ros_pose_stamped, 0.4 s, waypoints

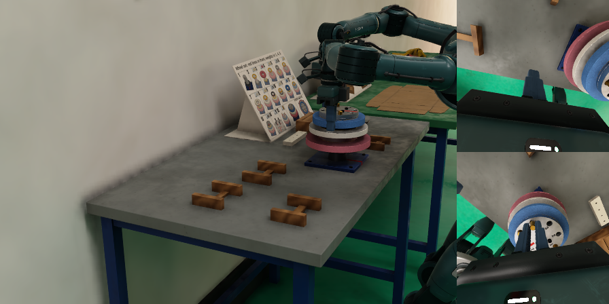R 463 46 199, 1 0 -100, 88 -47 0, 11. L 403 190 171, 0 1 -100, 0 -100 -1, 0. Base. Camera -110 1698 620, 46 -83 -31, -88 -48 -3
right_pose: {position: {x: 0.4626, y: 0.0463, z: 0.1991}, orientation: {x: -0.857, y: -0.516, z: -0.004, w: 0.000}}
right_gripper: {position: 0.0107}
left_pose: {position: {x: 0.4026, y: 0.1905, z: 0.1713}, orientation: {x: -1.000, y: 0.001, z: -0.001, w: 0.004}}
left_gripper: {position: 0.0000}
base: {forward: 0.0000, left: 0.0000, turn_left: 0.000}

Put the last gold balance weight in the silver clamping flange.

right_pose: {position: {x: 0.4621, y: 0.0464, z: 0.1882}, orientation: {x: -0.857, y: -0.516, z: -0.004, w: 0.000}}
right_gripper: {position: 0.0000}
